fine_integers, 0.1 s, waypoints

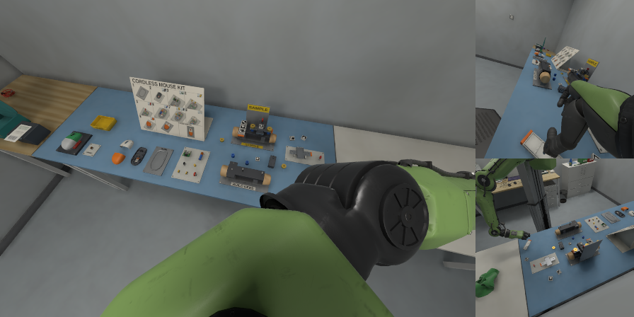R 53 -496 97, 13 30 -94, 91 34 23, 30, tips 16 16 107, 16 78 108, 6 44 74, -10 40 66. Base. Camera 104 -36 802, 40 -26 -88, -54 -84 0
5313,-49554,9723,-16936,-25191,-5012,2951,1563,1619,10719,1601,7772,10757,598,4368,7443,-1008,4026,6626,0,0,0

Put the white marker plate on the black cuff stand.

3525,-49245,5842,-18462,-24442,-2625,2871,1554,1617,10712,1618,7744,10789,599,4372,7476,-1059,4022,6596,1,0,-1
